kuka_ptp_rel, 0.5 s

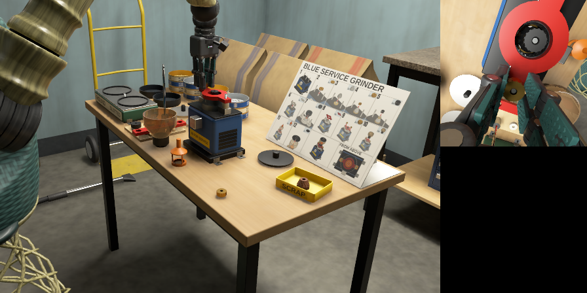R joints 144 2 23 97 -19 -51 124, 751 -33 220, 0 1 -100, -100 5 0, 23. Torso joints 558. Base. Camera -153 -1059 611, 63 66 -41, 73 -68 2

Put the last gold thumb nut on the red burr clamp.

PTP_REL {A1 0.12, A2 -0.01, A3 0.09, A4 -0.19, A5 -0.10, A6 -0.51, A7 -0.42}
GRIP(37.9)
